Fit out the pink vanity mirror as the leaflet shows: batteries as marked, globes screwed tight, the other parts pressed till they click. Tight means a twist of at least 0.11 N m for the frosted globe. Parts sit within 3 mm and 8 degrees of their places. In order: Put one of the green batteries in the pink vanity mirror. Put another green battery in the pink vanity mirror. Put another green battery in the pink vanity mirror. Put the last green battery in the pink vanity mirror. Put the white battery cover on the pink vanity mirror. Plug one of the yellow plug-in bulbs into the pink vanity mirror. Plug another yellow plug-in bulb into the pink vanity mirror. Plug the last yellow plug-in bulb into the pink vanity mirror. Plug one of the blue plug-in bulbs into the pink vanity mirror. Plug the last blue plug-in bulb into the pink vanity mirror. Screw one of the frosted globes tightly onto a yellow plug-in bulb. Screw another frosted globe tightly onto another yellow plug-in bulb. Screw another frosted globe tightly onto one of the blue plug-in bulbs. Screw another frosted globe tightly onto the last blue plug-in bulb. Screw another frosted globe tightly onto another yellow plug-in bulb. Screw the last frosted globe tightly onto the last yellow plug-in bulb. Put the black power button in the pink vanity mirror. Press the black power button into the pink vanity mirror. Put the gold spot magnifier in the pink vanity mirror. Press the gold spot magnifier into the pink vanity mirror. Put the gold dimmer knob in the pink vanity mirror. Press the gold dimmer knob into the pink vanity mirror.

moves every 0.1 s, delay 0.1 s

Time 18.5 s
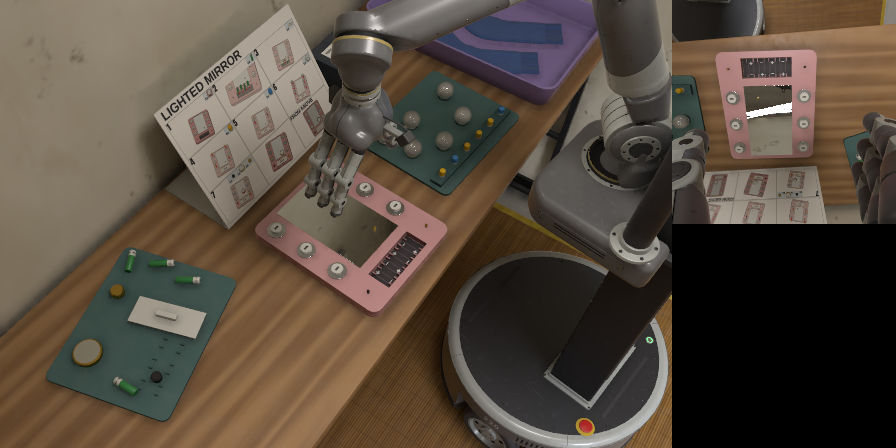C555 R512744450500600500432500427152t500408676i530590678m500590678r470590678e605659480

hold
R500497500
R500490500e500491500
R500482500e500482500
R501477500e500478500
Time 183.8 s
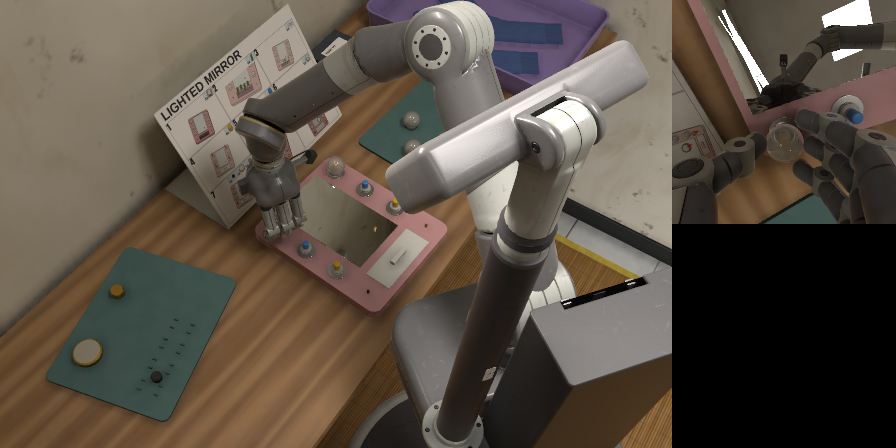C555 R471803466500600499548500412036t500470676i530520677m500530679r470521677e542669444

R501501500500523500500
R501501500500537500500
R501501500500548500500
R501501500500553500500
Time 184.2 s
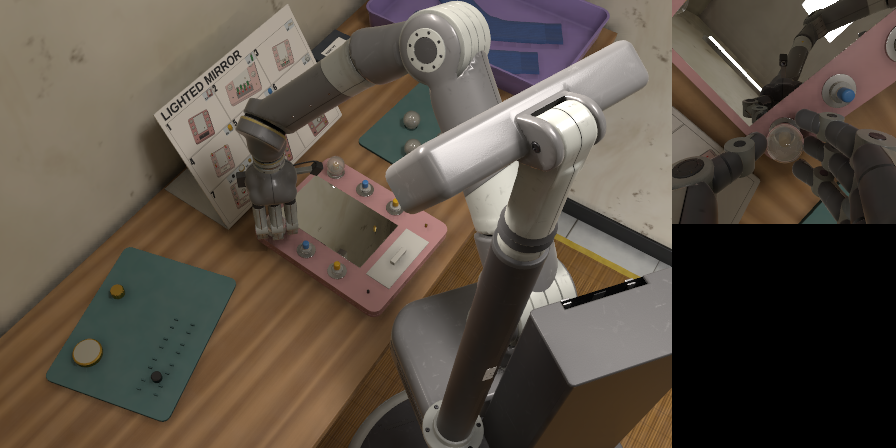C555 R471803466499600499506499400036t500470675i530520677m500530679r470521677e540667442

R501501500500554500500
R501501499500554499500
R500501499500554499500
R500501499500555500500
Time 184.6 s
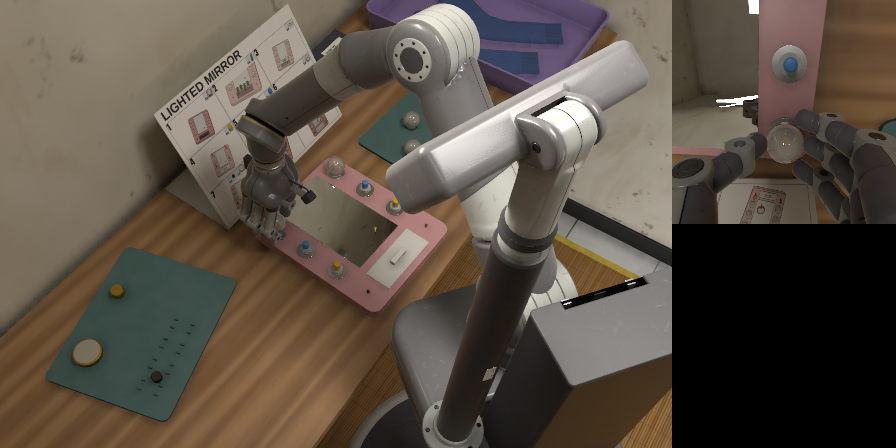C555 R471803466500600500431500428036t500471675i530520677m500530679r470521677e535665436

R500501499500555500500
R500501499500556500500
R500501500500556500500
R500501500500556500500
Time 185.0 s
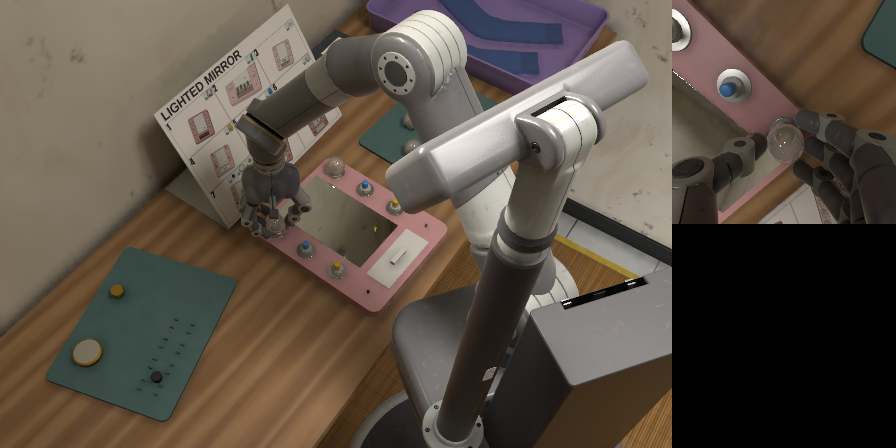C555 R471803465499600500400499505036t500471675i530520677m500530679r470521677e530663429

R500501500500557500500
R500501500500557500500
R500501500500556499500
R500501500500556499500
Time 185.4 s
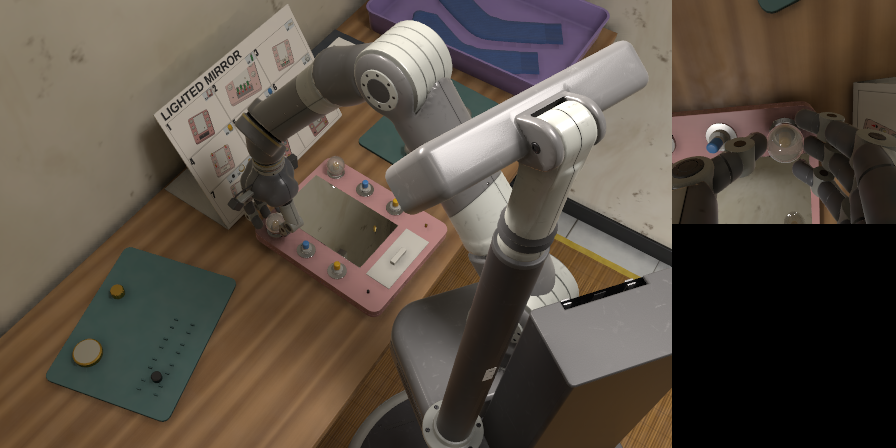C555 R471803465500600500439500579036t500471675i530520677m500530679r470521677e524662423

R500501501500556500500
R500501501500556500500
R501501501500557500500
R501501501500557500500
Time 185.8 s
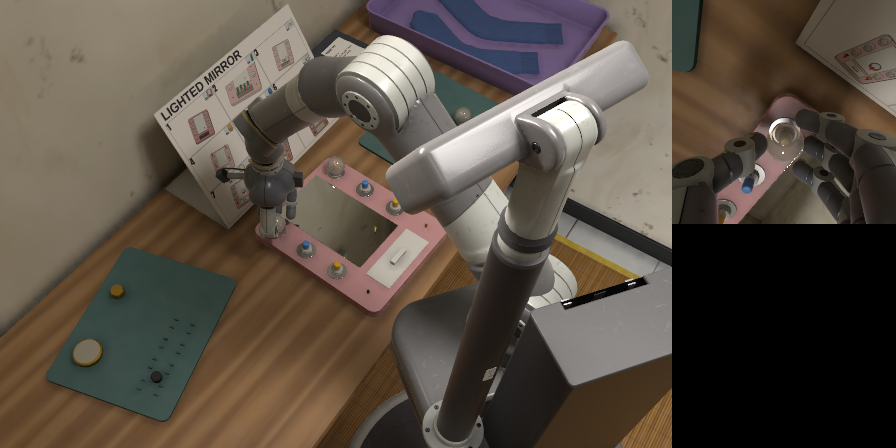C555 R470803465500600500532500595036t500470675i530520677m500530679r470521677e517663414

R501501501500556500500
R501501501500556499500
R501501501500556499500
R501501501500556500500
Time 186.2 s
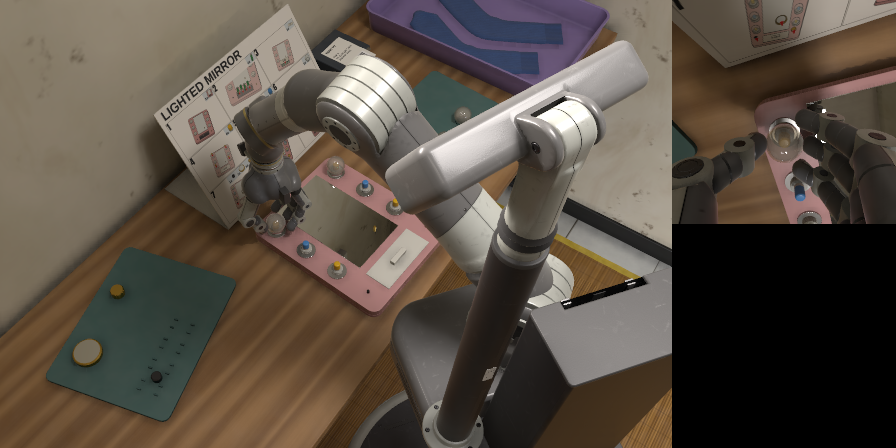C555 R470803466500600499588500547036t500470676i530520677m500530678r470521677e512665409

R501501501501556500500
R501501500500556499500
R501501500500556499500
R501501500500556500500
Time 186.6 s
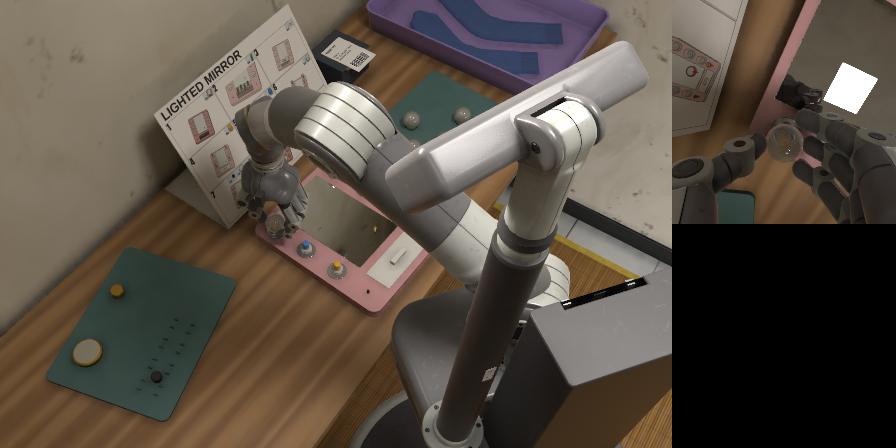C555 R470803466500600499593500463036t500470676i530520677m500530679r470521677e505668401

R501501500500556500500
R501501500500547500500
R501501500500534500500
R500501500500519500500
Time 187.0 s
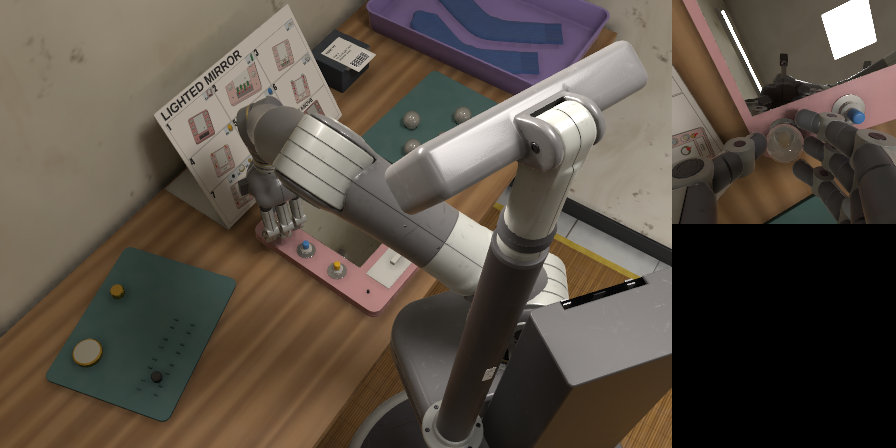C555 R471803466499600500541500409036t500470676i530520677m500530679r470521677e499673393

R500501500500507499500
hold
hold
R500500500t500506499m500493499r500499500
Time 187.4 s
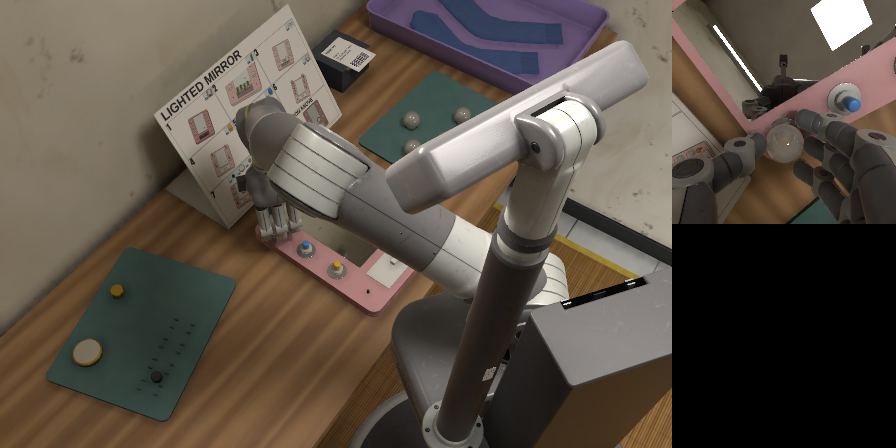C555 R471803466500600500530500405036t500470676i530520677m500530679r470521677e497675391

R500499500t500501500m500498500r500499500
Rt500499500i500501500m500501500r500501500
R501499500t500498500i500503500m500502500r500503500
Rt500496499i500504500m500503499r500505500
R500499500500498500500t500494499i500508500m500505499r500508500
R500499500500488500500t500495500i500511501m500503500r500509501
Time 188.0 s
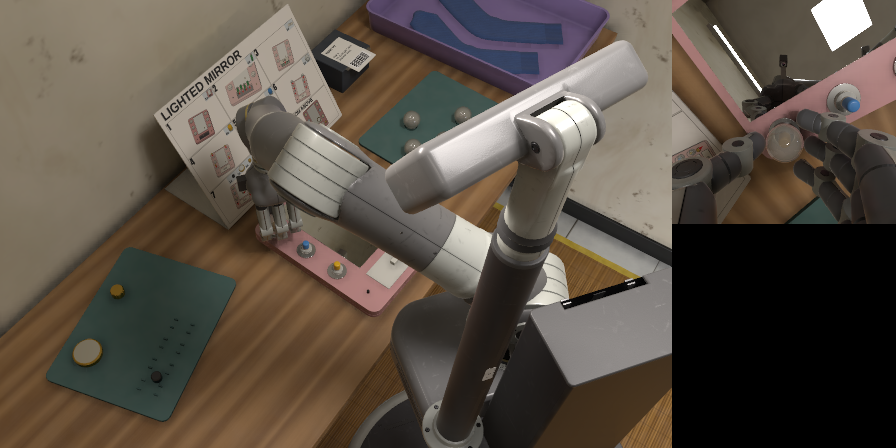C555 R471803466500600500530500405041t500468676i530522677m500532679r470523677e497675391

R500500500501476500500t500498501m500501500r500508501
R500501500501461500500m500499500
R499500500500449500500i500503500
R499499500500445500500
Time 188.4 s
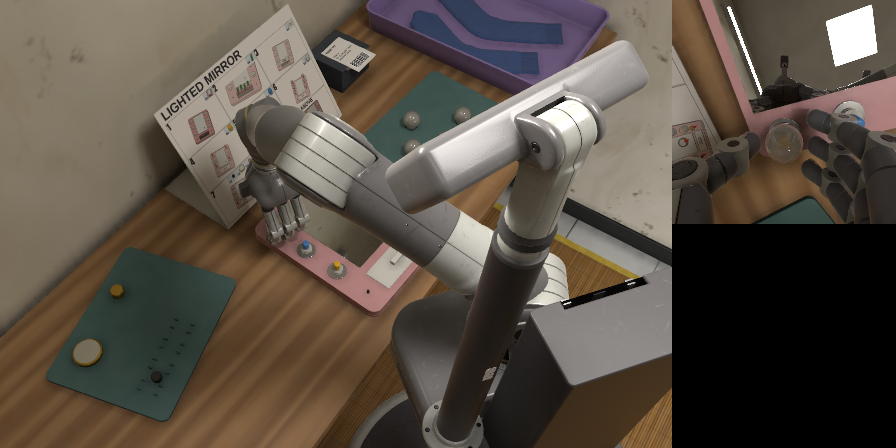C555 R471803466500600500562500422048t500464676i530532678m500535678r470532678e500672394

R500499499500444500500m500499500
R500500499499444500500
R500500500499444500500
R500500500500444500500
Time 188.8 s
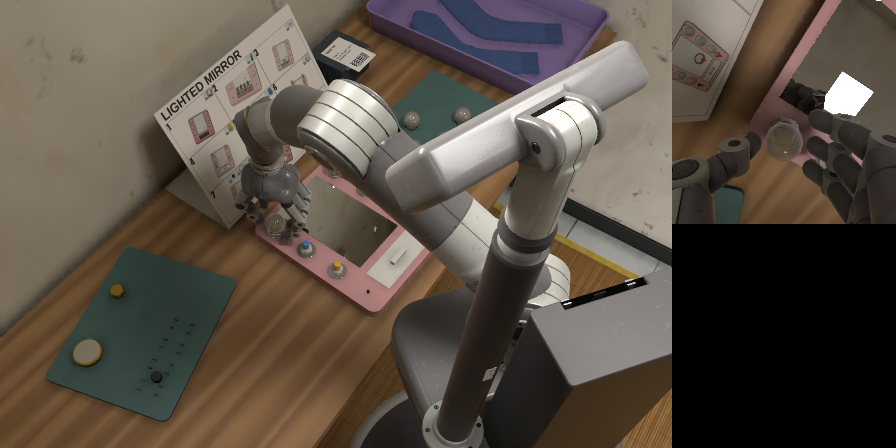C555 R470803466500600500600500497046t500464676i530533678m500534678r470533678e507667403

R500500499500444500500
R500500499500444501500
R500500500499444501500
R501499500499444500500
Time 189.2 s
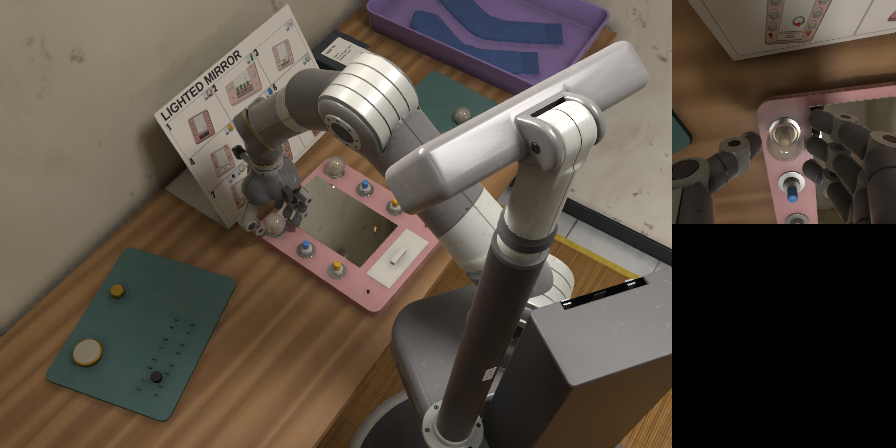C555 R470803465500600500567500574046t500464676i530533678m500534678r470533678e514664410

R501499500500444500500
R501500499500444500500
R501501499500444500500
R501500500500444500500
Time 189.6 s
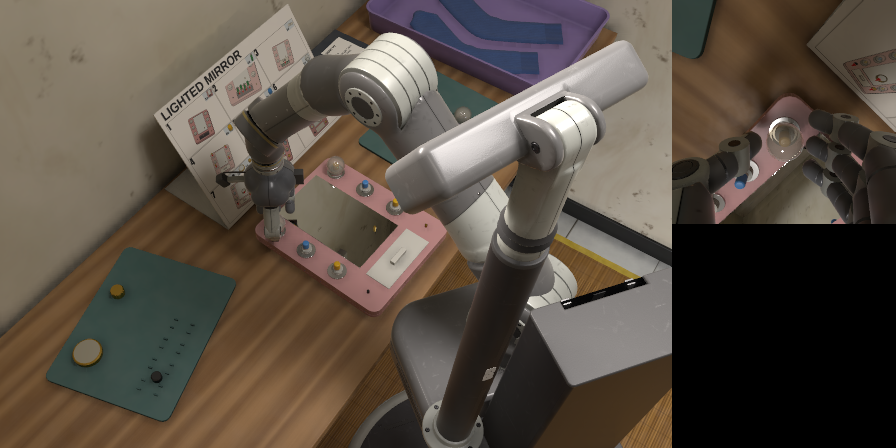C555 R471803465500600500487500599046t500464676i530533678m500534678r470533678e520663418

R501500500500445500500
R500500500499445500500
R500500501499444500500
R501500501500444500500
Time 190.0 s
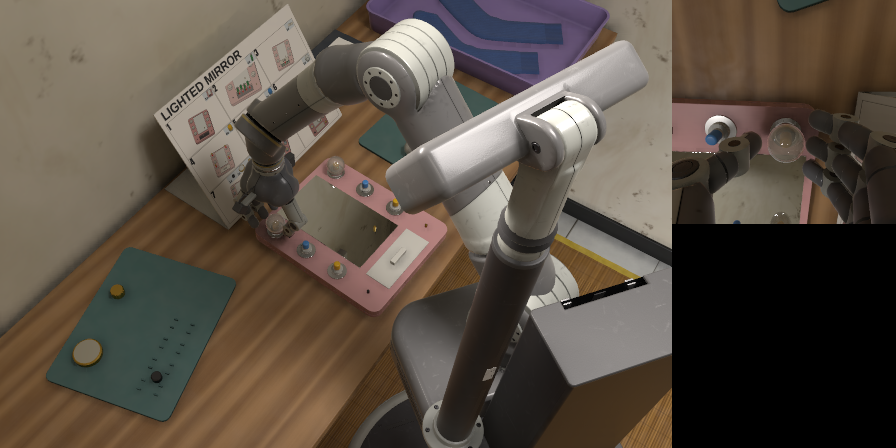C555 R471803465500600500416500554046t500464676i530533678m500534678r470533678e526663425

R501500500500444500500
R500500500500444500500
R500501501500444500500
R500500501500444500500
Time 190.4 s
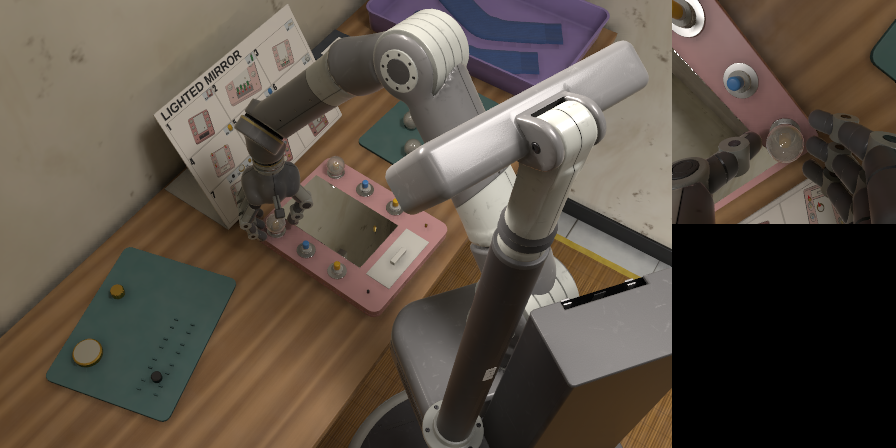C555 R471803465500600500404500471046t500464676i530533678m500534678r470533678e532664431

R500500500500445500500
R500500500500445500500e509505511
R500500501500446500500
R500500501500447500500
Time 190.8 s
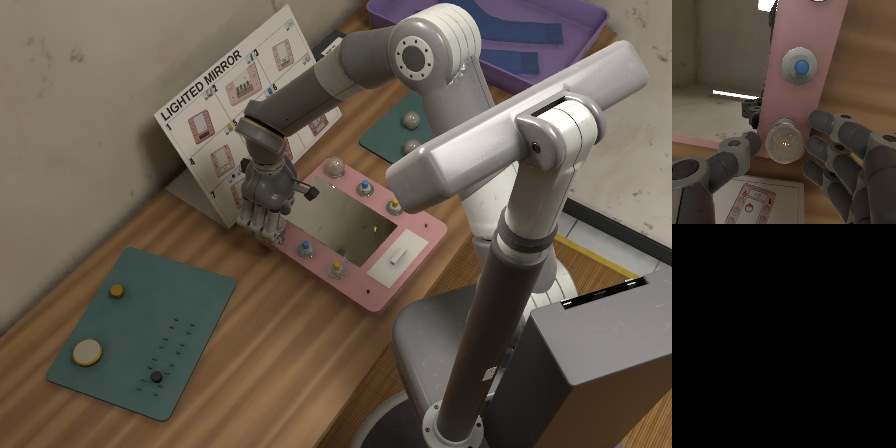C555 R471803466500600500460500408046t500464676i530533678m500534678r470533678e537666437

R500500501500448500500
R500501500500456500500
R500500500500468500500t500503499i500498500m500497499r500498500
R500500499500482500500t500511499i500490500m500488499r500490500
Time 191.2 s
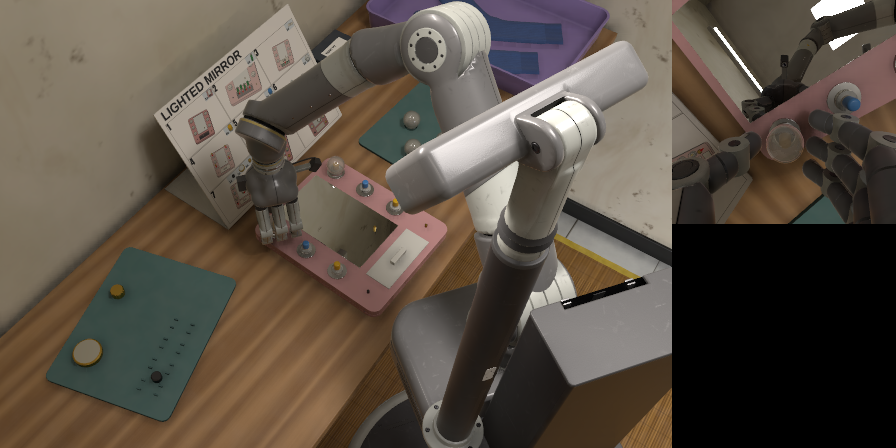C555 R471803466500600500535500406046t500464676i530533678m500534678r470533678e541668443

R500501500t500503499i500499500m500498500r500499500
Rt500501500i500499500m500499500r500499500
Ri500495500m500501500r500495500
Ri500495500r500495500
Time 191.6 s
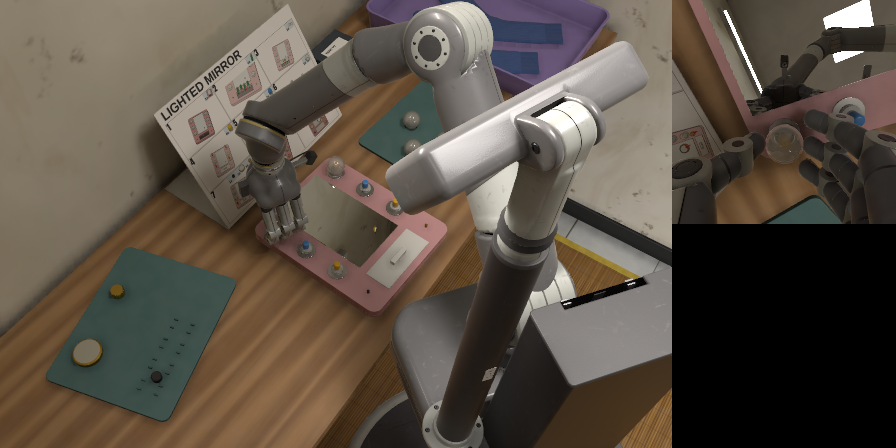C555 R471803466500600500549500413039t500468676i530530678m500530678r470529678e542669444

hold
Rt500501500i500500499m500499500r500501500
R499500500500509500500t500506498i500498499m500496499r500498499
R499501499500521500500t500512497i500496499m500494499r500496499
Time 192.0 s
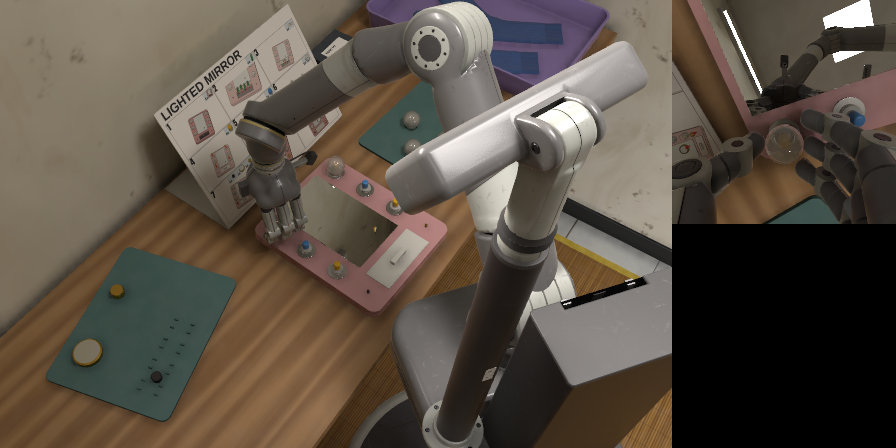C555 R471803466500600500547500412039t500468676i530525677m500530678r470525678e541669443

R499501499500535500500t500513496i500495499m500492498r500494498
R500500499500547500500t500512497i500495499m500492498r500495499
R500500498500553500500i500496499m500490498r500496499
R500500498500554500500t500511497
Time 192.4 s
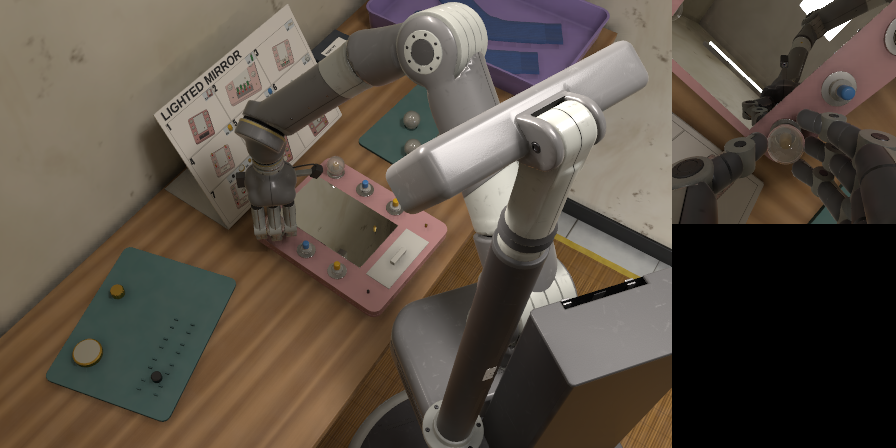C555 R471804466500600500501500400036t500471675i530521677m500530678r470520676e539667441

R500500498500555500500
R499500498500556500500t500512497i500499500m500489498r500499500
R499500498500556500500i500499500
R499500498500557500500
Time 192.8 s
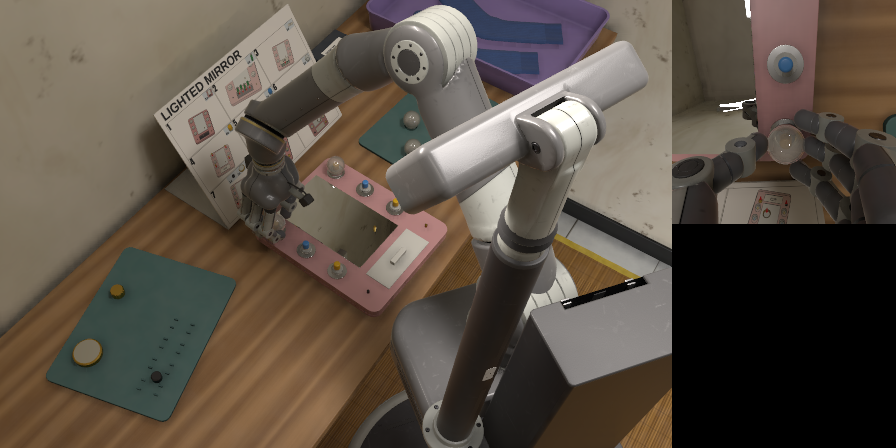C555 R471804466500600500426500433035t500472675i530518676m500530678r470518676e534665435

R499500499500557500500
R498500499500556500500
R498501499500557500500
R498501500500557500500
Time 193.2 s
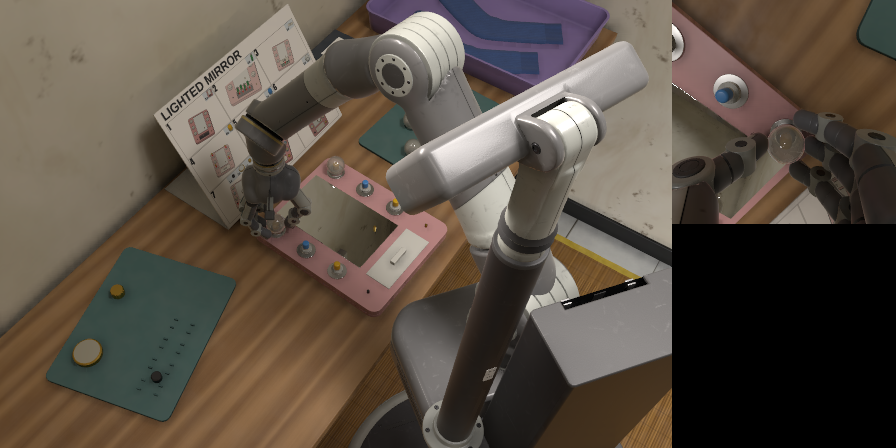C555 R471804465500600500401500513035t500472675i530518676m500530678r470517676e529664428

R498500500500557500500
R499500501501557500500
R499501501501556500500
R499501501500556500500
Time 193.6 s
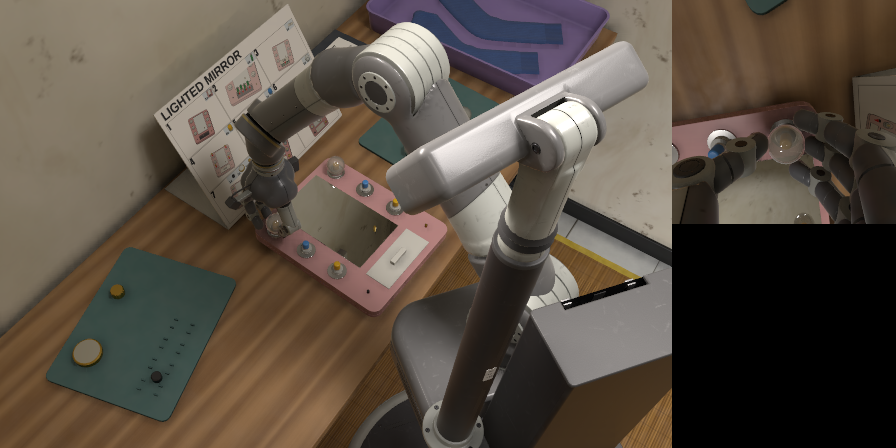C555 R471804465500600500446500584035t500472675i530518676m500530678r470517676e523663421

R500500501500557500500
R500501501500557500500
R500501501500556500500i500499500m500487497r500499500
R501500502500556500500e483505481
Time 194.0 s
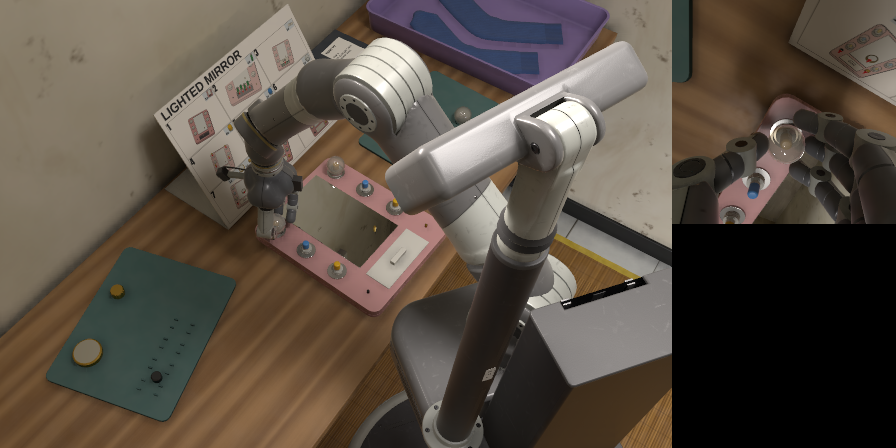C555 R470804465500600500530500595035t500472675i530518676m500531679r470517676e517664415

R501501501500556500500
R501501501500556500500
R502501501500557499500
R502501501500557499500
